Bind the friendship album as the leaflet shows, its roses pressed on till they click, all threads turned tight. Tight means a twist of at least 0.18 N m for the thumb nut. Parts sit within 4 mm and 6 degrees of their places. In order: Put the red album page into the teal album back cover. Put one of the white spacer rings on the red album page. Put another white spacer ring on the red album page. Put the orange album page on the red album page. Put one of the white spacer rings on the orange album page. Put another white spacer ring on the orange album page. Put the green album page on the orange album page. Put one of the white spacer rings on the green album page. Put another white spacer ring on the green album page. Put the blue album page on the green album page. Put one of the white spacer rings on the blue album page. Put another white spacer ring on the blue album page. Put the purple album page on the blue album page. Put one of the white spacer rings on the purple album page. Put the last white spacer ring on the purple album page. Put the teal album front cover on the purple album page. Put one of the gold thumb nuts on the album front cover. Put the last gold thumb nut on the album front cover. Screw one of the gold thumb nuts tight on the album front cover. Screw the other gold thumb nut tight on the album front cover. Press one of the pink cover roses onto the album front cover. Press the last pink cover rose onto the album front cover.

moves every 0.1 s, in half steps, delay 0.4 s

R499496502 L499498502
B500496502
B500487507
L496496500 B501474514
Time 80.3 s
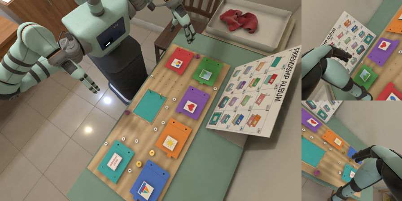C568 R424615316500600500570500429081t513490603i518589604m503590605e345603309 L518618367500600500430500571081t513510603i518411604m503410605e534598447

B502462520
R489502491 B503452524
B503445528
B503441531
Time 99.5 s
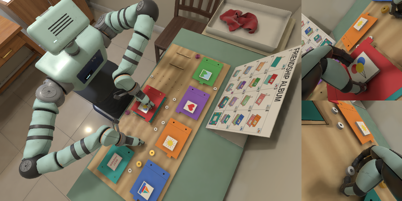C568 R456693265501600500597499475015t514520591i514559591m505536563e367636240 L471674311501600501416500554051t513492605i518429605m503428605e484599383

R499498502t501503500i500499502 L497506501t501487499
Rt501505500i501496501 L498528499t501488499
Ri501495500 L501546503
Ri501494499 L501546503
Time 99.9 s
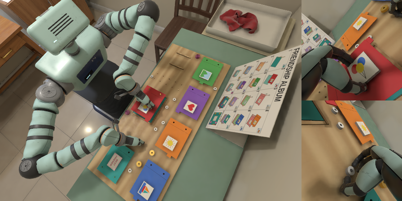C568 R456693265501600500597499475015t514520591i514559591m505536563e367636240 L471676311500600500416500554051t513493605i518429605m504429605e484600384

Rt500502500 L499536502t500491500i500506500m500504500
Ri501495500 L498520503t500497500i500502500m500501500
R496498502t500502500i500497500 L498506503t500501500i500499500m500499500
Rt500499499i500499499m500500499 Lt500501500i500498500m500498500
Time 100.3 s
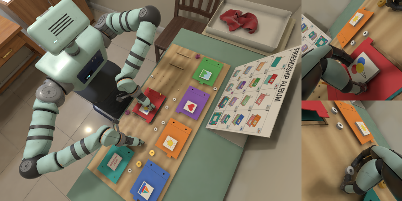C568 R457693265500600500597500475010t515524591i515556592m505536563e367636240 L471684311500600500416500554051t513493605i517429605m503429605e485604381

Rt500501498i500497498m500500498 L500496504t500502500i500498500m500497500
Rt500504497i501495497m500500497 L500484509t500502500i500498500m500497500
R500494504t500502499i500497499 L501468519500502500500t500504500i500496500m500495500
R503480515i500498500m500500497 L504460537500514500500t500504500
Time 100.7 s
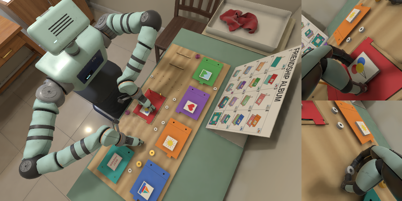C568 R456693265500600500597500475007t515525591i515553592m505536563e367636240 L471688311500600500416500554054t513494605i517428605m503428605e486607380

R506468533t500501500 L507458557500526500500m500498500
R515466562t500502500m500500497 L510460568500530500500
R522468582 L510464572500532500500
R524472592i500497499 L510468572502532501500
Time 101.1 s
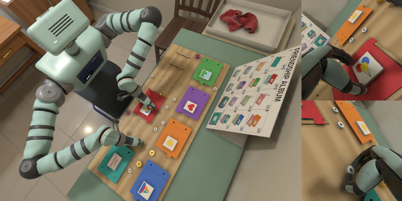C568 R456692265500600500597500474006t515525589i515551590m505536560e367636240 L471683314500600500417500556060t513497605i517424606m503424605e486605382

R523474593t500503499m500501498 L511468570502532501500
R522476595t501504499i501496499 L510470572502532501500
R523476596m500500498 L509476574502532501500
R523474596t501505498i501495498m500500498 L510494572500532500500
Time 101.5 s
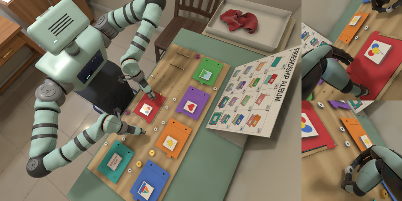C568 R460686279500600500597500475006t515525590i515552591m505537557e375635241 L473675329501600500432501574064t513499605i517423606m503422605e491603403

R523474593t500505498i501495498 L509514569500532500500
R523476593t500504499m500501498 L507532564502532501500
R523476589t499499502i499501502m500499509 L506544554502530501500
R513484554t499501502i499498502m500499509 L503530532502520501500
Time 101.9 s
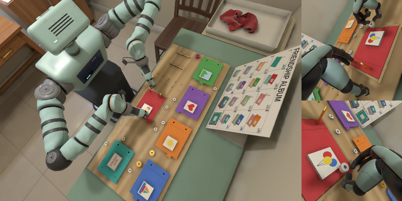C568 R466681300500600500597500474003t515528589i516549590m505537555e394633247 L476670344501600500452501588064t513499605i517423606m503422605e491604429

Rt500502502i500498502
Rt500504501i501496501
R497496498t500504500i500497500 L497496498
Rt500502500i499500500 Li500499500m500502500
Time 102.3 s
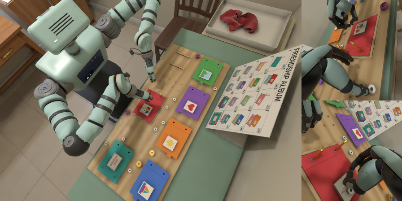C568 R472676320500600499597500474000t515531589i516546590m505536557e412628259 L478678357500600500474500597064t513499605i517423606m503422605e487612448

Rt500502498i500497498 Lt500504500i499495500m500514495
R497498501t500505497i501495497m500500498 Lt500508499i497491499m501530483
Rt501506496i502493496m500500497 Lt500510499i496490499m502537464
Rt501506497 Lt500508499m501527463
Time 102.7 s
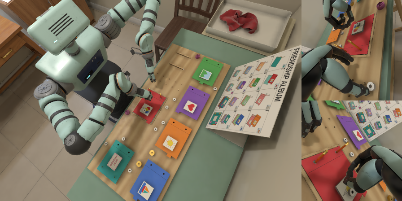C568 R472676320500600500597500475000t515534591i516543592m505536562e414628260 L478678358500600500475500597064t513499605i517423606m503422605e486613450

Rm500500497 Lt500505499i498497499m501512474
Rm500500497
Ri497497498
Rm500500498 Lt500499500i500501500m500500499
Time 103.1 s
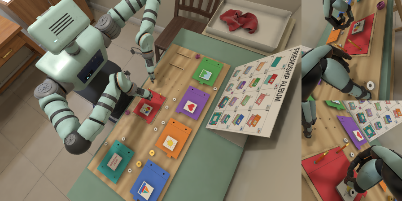C568 R472676321500600500597500475000t515535590i519542591m505536560e414628261 L478678358500600500475500597060t513507604i514412604m504458581e486613450

R487500486500502500500t500502498i497499498m500500499 L496502502500504500500t500494501i500507500
R476504466t500494501i497508500m500500502 L498506508500506500500t500491499i500512493
R464506445500504500500t499486501i497515501m500500505 L499512513500508500500t500488495i500511491
R451510428t500485502i498516501m500500505 L500518516500510500500t500487488i500511487
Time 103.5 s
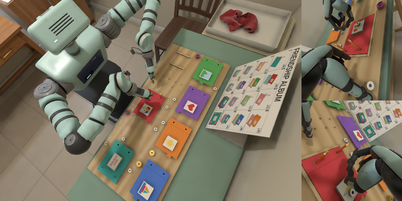C568 R472676321500600500597500475000t514535590i519542591m505536557e414628260 L478678358500600500475500597060t513510603i513412604m505463563e486613450

R444512420500504500500m500500504 L499518518500508500500t500489488i500510492
R445514416500504500500t500495500 L499518518501508498500t500489491i500510495
R445514416499504502500 L501514514501510498500t500489496i501509498
R443514415499504502500t500500499i499499499 L500510512500508500500t501490498
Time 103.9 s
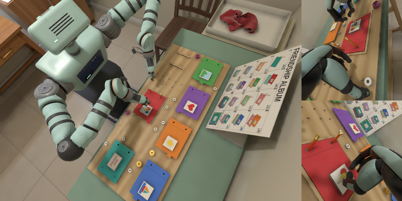C568 R466677312500600500596500472004t514527590i515552592m505536560e407629255 L478681360500600500480500598042t513499602i513426598m505463563e486614452

R443514415500504500500 L499504506500506500500t501495499i501504500
R444512417500504500500 Lt500499500i500502500
R448512422499504502500
R452512427499504502500 Lt500499500
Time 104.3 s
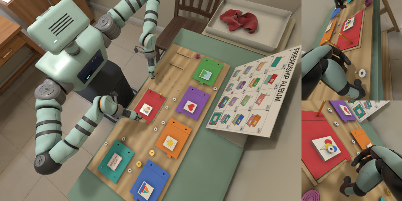C568 R454681293500600500595500470016t514520591i515560592m505536562e386631244 L479685364500600500487500599022t513485591i514438592m505463563e484616455

R462508442500504500500 Lt500500499i500501500
R472504461500504500500 Lt500497499i500504499m500500498
R484502479 Lt500499500i500501500m500500499
R495498493500502500500 Li500499500
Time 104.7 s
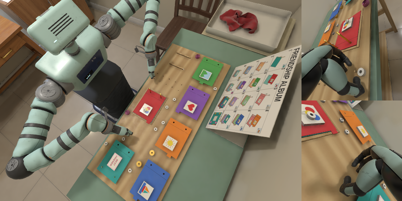C568 R440685273500600500594500467015t514520590i514558591m505536562e356628240 L479686364500600500489500599018t514482591i514441591m505463563e484616456

R498498499 Lm500500501
hold
hold
hold
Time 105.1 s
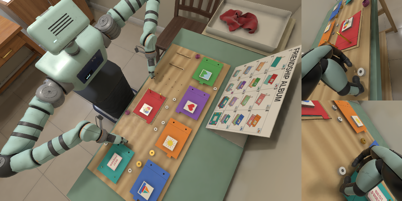C568 R437686267501600500594500465015t514520590i514558591m505536562e349626241 L479686364500600500489500599015t514480590i514442591m505463562e484616456

R508484514
R520474530
R534480549500498500500
R547488566500496500500
R556494576500494500500e609522502
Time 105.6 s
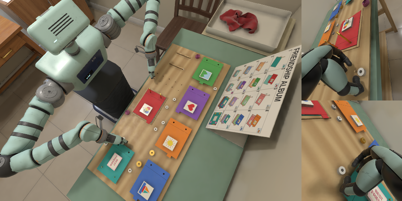C568 R436686267500600500594500465015t514520590i514558591m505536562e349626241 L479686364500600500489500599016t514481590i514441591m505463562e484616456

R557498578500494500500
R554498579500494500500
R553498576
R550498570501496498500
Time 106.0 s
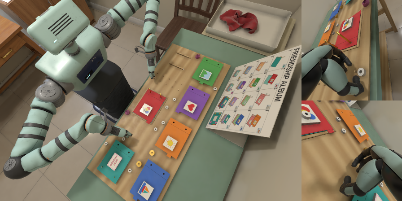C568 R444682277500600500594500466015t514520590i514558591m505536562e362630240 L479686364500600500489500599016t514481590i514441591m505463562e484616456

R544496564501494498500
R532496548498494499500
R521498532499494497500
R509498517501496498500
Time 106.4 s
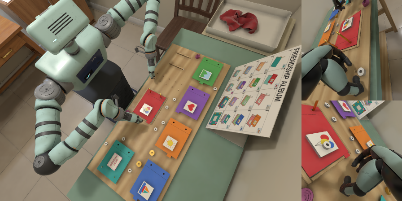C568 R457683294499600500595501470015t514520590i514558591m505536562e386633244 L479686364500600500489500599016t514481590i514441591m505463562e484616456

hold
hold
R497496501
hold
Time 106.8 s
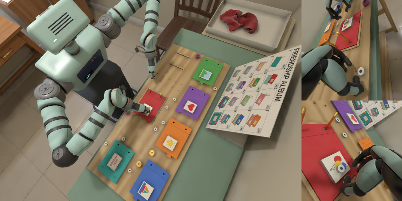C568 R466683305500600500597500474015t514520590i514558591m505536562e400635250 L479686364500600500489500599016t514481590i514441591m505463562e484616456

R501504503
R505516503
R505522503
R502522504
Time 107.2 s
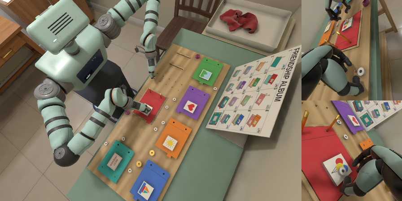C568 R466683306500600500597500474015t514520590i514558591m505536562e400635250 L479686364500600500489500599016t514481590i514441591m505463562e484616456

R499518502
R497512501
R497506501
hold
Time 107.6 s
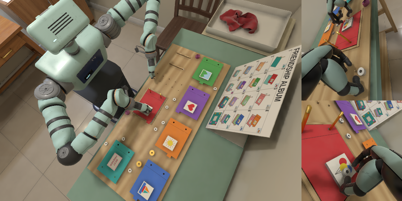C568 R467687306500600500597500474015t514520590i514558591m505536562e401637251 L479686364500600500489500599016t514481590i514441591m505463562e484616456

Ri500500501
Rt500502500i500498501
Rt501505500i501496501
hold
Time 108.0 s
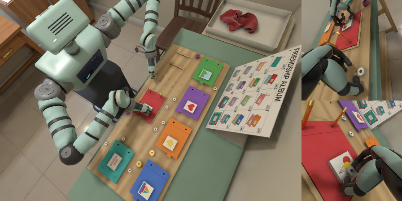C568 R467690306500600500597500474015t514520590i514558591m505536562e402640251 L479686364500600500489500599016t514481590i514441591m505463562e484616456

Ri500495500
Rt500502500i500495500
hold
Rt500498500i500500501
Rt500501499i500499499m500500499
Rt500504498i500497498m500500497
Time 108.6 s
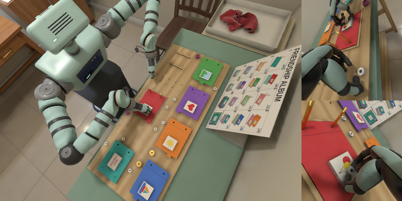C568 R467689306500600500597500474008t515525590i515554591m505536562e402640251 L479686364500600500489500599016t514481590i514441591m505463562e484616456

Ri501496498
R499494502t501505498i501494498m500500497
R501482507m500500497
R504468518t501505499i501495499
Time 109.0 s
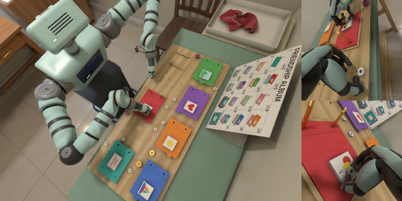C568 R467690306500600500597500474008t515524590i515553591m505536562e402640251 L479686364500600500489500599016t514481590i514441591m505463562e484616456

R508460539m500500497
R514456556t501506498i501495498
R518456565m500500497
R517460567
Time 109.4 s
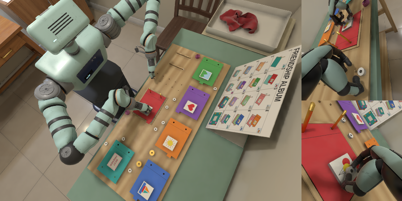C568 R468687308500600500597500474006t515525590i515551591m506536558e402639251 L479686364500600500489500599016t514481590i514441591m505463562e484616456

R514466563
R513470558i501494498m500501498
R511478545
R506488529
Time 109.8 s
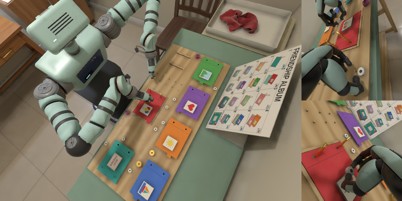C568 R471679320500600500597500474006t515526590i515551591m506536555e412632259 L479686364500600500489500599016t514481590i514441591m505463562e484616456

R501494514
hold
hold
R499502506 L495508497
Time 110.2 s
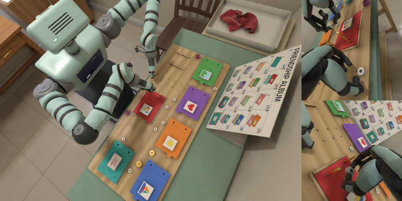C568 R475674332500600499597500474006t515525590i516551591m506537553e421626269 L479686364500600500489500599016t514481590i514441591m505463562e484616456

R502508513 L491522495
R501510510 L493524496
R499508502 L495522497
R497508498 L496514500
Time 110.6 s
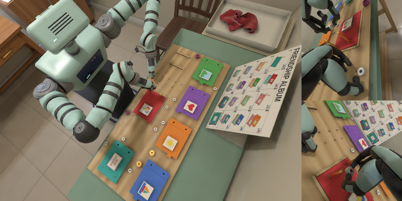C568 R475674333500600500597500474006t515525590i516551591m506537553e422626270 L479686364500600500489500599016t514481590i514441591m505463562e484616456

R497508498 L496508500
R497504501
R497500501
hold
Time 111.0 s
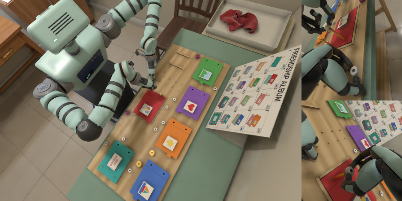C568 R476676335500600500597500474006t515525590i516551591m506537553e423627272 L478692363500600500489500599016t514481590i514441591m505463562e486618453

hold
R499500497502500508500 Li500500501
R501504498504500514500 Lt500497500i500502501
R500506500504500509500 Lt501495500i501505501
R498512499502500501500
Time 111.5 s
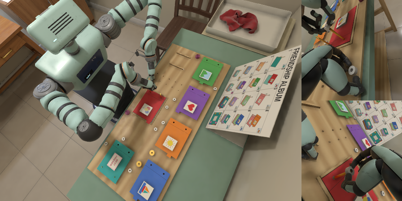C568 R476678335500600500597500474006t515525590i516551591m506537553e423628272 L478693363500600500489500599016t514481590i514441591m505463562e487619453

R496532500499500495500 Li501505500
R495548501497500489500 Lt500498500i500505500
R495546501497500489500 Li500505500
R496536500t501505498i500496498 Lt500498500i500505500
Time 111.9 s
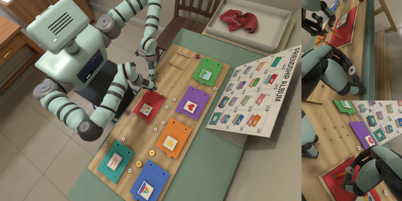C568 R476679335493600502596507474006t515525590i516551591m506537553e424629272 L478693363500600500489500599013t514479591i514442592m505463562e487619453

R497520501t500502499i500498499 Lt500501500i500501500
Rt500499500i500501500 Lt500500499i500502499m500500499
R497498501t500498500 Lt500497498i501504498m500500497
R497492501t500497500i500502500 Lt501495497i501506497
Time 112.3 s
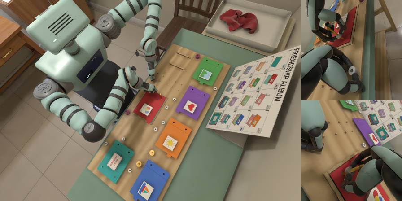C568 R476688335499600500597501474006t515525590i516551592m506537553e424636272 L478693363500600500489500599008t514475591i515447592m505463562e487619453

R497474498t500497500i500502499 Lm500500497
R497450498t500496500i500504500 L499494497t501494498i501506498m500500497
R499424495501504498500t499498500i499505500m500499503 L500478491
R504412484500510500500m500499506 L504462481m500500497
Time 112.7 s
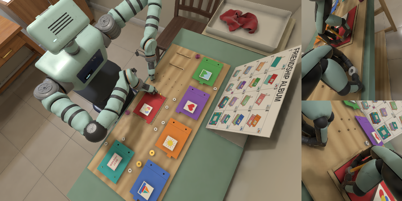C568 R476691335499600500597501474008t515524590i515552592m506537553e424638272 L478693363500600500489500599007t514475590i515448591m505463561e487619453

R516442452500510500500m500499507 L514454460
R529478417500510500500 L523454439
R536500401500510500500m500500504 L526456425m500500498
R536506401500510500500 L530458423
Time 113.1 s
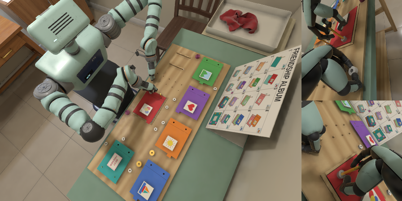C568 R476679334500600501596500472014t514520590i515557592m506537554e423627271 L479690362500600500489500599006t515475590i515449591m505463557e487617452

R535508402498510499500 L529458425e519480430
R534506404498510499500 L527460428m500499498
R534506404499510497500 L526470430
R535506402499510497500m500500501 L526482434
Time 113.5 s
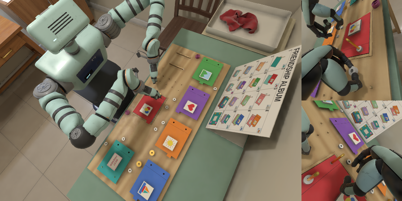C568 R482674319500600501594501466014t514520590i514558592m506536560e417628264 L483682350500600501489499599006t515475590i515449591m505463555e491614443

R535508402500510500500 L520492449
R536506405498510499500 L513498466
R532506412498510499500 L505498482
R527504424499510497500
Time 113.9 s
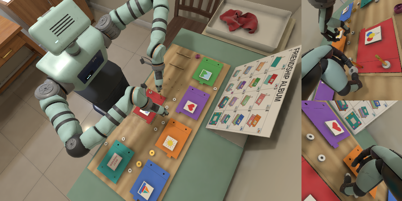C568 R490677297500600501591500459014t514520590i514558592m506536562e411633257 L490674334500600501489499599006t515475590i515449591m505463553e494610428

R521502443499510497500
R513502461498510499500 L498498503
R506500481
hold
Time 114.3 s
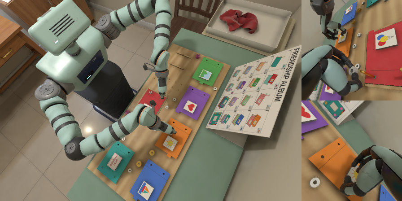C568 R498679275499600501588501452014t514520590i514558592m506536563e409636255 L493674325500600501489499599006t515475590i515449591m505462553e495611420

hold
hold
hold
hold
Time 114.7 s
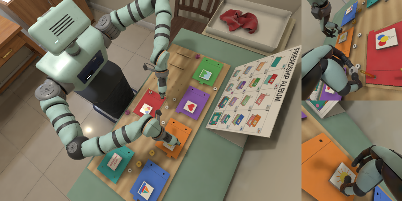C568 R502680265500600500584501446014t514520590i514558592m506536563e410638256 L494674325500600500489500599006t515475590i515449591m505462553e495611420

Rt500500501i500501501
Rt501495507i499507508m499501509
Rt501484513i500519513m498508526
Rt501475512i502525511m498532540
Rt501474506i503521505m499551533
Rt498483501i504511501m500540518
Ri503506499m501525502
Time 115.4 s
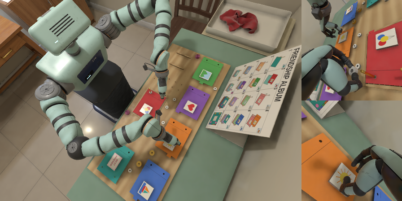C568 R502680265500600500584500446019t514518594i514562597m505536567e410638256 L494674325500600500489500599006t515475590i515449591m505462553e495611420

Rm500511499
Rt499499500
hold
hold
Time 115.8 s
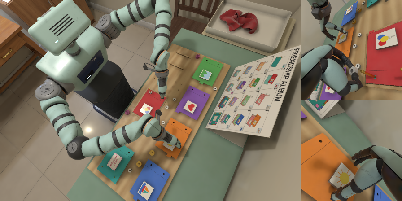C568 R502680265500600500584500446080t514491604i517587605m504581606e410638256 L494674325500600500489500599006t515475590i515449591m505462553e495611420

Rm500501500
R500504500t500505501i500495500m500494500 L493500501
R501516498t500511501m500489500 L484506500
R501524498t500508501i500496500m500494500 L483510502
R500524500t500506500i500501499m500495500 L490508501
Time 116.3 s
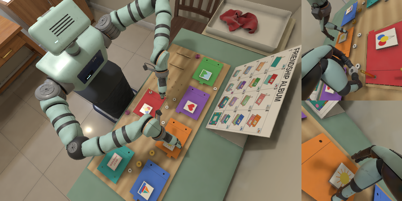C568 R502680265500600500584500446081t513490603i518588605m503589605e410638256 L494674325500600500489500599006t515475590i515449591m505462553e495611420

R499520502m500497500 L497508501
R497512501 L499510502
R497506501t500504500 L499506502
Rt500509501i500501500m500497501 L497502501
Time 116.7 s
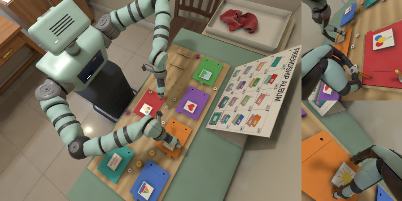C568 R502683265500600500584500446070t513498605i518580607m503581605e410640256 L491675325500600500489500599006t515475590i515449591m505462553e496611419

Rt500512500i500498500m500496500
Rt500510500m500495500
Ri500497500
Rt501513499i500494500m500495500 L498498499503500502500t501491496i501508496
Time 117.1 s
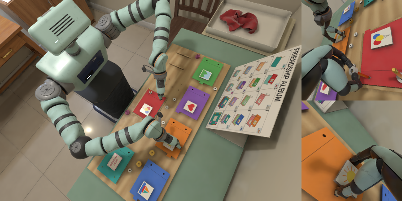C568 R503687265500600500584500446066t513501604i518579607m504579605e410642257 L491677325500600500489500599006t515475590i515449591m505462553e496612419

Rt501514499i500493501 L499502497511500501500
Rt501517498i500490500m500493500 L500506496513500501500t502489496i502509496
Rt501516498i500490499m500492499 L499508497
Ri500490499m500491499 L497522501498500499500
